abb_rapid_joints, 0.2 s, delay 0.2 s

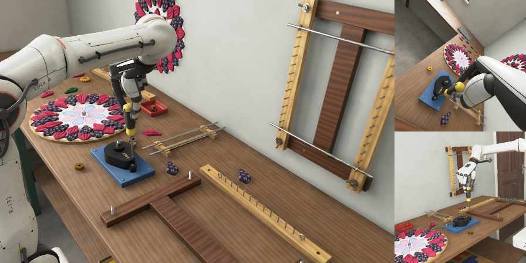R joints -17 -4 97 12 87 -109, 474 265 1041, 12 3 -99, -3 100 3, 12, tips 26 42 176, 26 88 178, 9 64 89, -14 61 79, -31 59 73. Torso joints 335. Base. Camera 7 -564 1524, 57 65 -50, 77 -64 5
MoveAbsJ [-16.7,-3.9,96.9,12.1,86.7,-109.4], vmax, fine, tool0;
g_MoveTo 12.5;
Set_thumb [26.3,42.3,176.4];
Set_index [26.5,88.4,178.4];
Set_middle [9.0,63.7,89.4];
Set_ring [-14.4,61.1,79.2];
Set_little [-31.1,59.1,72.6];
Set_torso [335.4];
Set_base [0.0,0.0,0.0];

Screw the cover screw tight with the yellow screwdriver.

MoveAbsJ [-16.1,7.9,84.4,2.3,112.7,-143.4], vmax, fine, tool0;
g_MoveTo 0.0;
Set_thumb [29.8,79.2,162.5];
Set_index [28.1,53.3,163.9];
Set_middle [8.9,63.0,89.9];
Set_ring [-14.9,60.8,79.1];
Set_little [-30.3,58.8,73.3];
